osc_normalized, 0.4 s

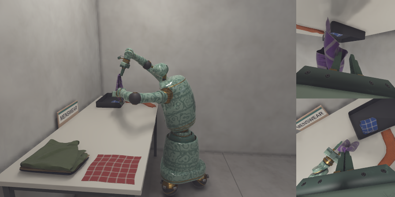R 574 40 1140, 35 3 -94, -12 -99 -8, 2. L 625 76 942, 51 -79 -35, 86 49 16, 25. Base. Camera 18 2002 1436, 15 -96 -25, -99 -15 0

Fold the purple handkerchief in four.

[0.000, 0.000, 0.000, 0.000, 0.000, 0.000, 0.99, 0.004, -0.001, -0.005, 0.000, 0.000, 0.000, 0.77, 0.000, 0.000, 0.000]
